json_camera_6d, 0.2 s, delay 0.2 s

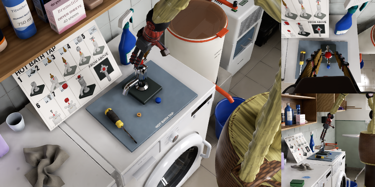R -1 -144 1465, -22 38 90, 67 -61 42, 50. Camera 1296, -5 -61 -79
{"arm": {"position": [-0.001, -0.144, 1.465], "rotation": [-0.708, -0.695, 0.122, 0.671, -0.610, 0.422], "gripper": 0.050}}

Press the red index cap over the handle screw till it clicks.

{"arm": {"position": [-0.003, -0.154, 1.452], "rotation": [-0.708, -0.695, 0.124, 0.672, -0.609, 0.422], "gripper": 0.050}}
